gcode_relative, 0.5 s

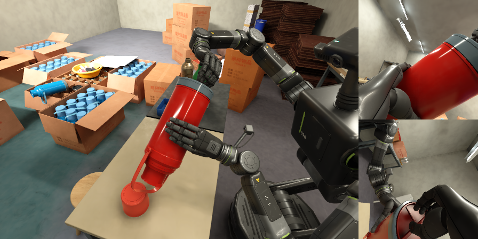R 560 -44 372, 33 69 -64, -62 67 40, 23, tips 15 28 124, 21 66 125, 4 66 125, -13 66 122, -28 67 109. L 623 56 266, 75 -65 -12, -52 -47 -71, 96, tips -3 3 122, 20 -126 111, 3 -126 114, -13 -125 110, -28 -119 90. Camera 638 487 634, 0 -79 -62, -100 -3 4

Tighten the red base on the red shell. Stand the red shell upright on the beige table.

T1 G91 G1 X11.0 Y-6.3 Z-3.0 A-24.5 B-21.8 C35.6 S23.4
T2 G91 G1 X-2.0 Y3.4 Z1.4 A3.1 B5.6 C-6.2 S96.0
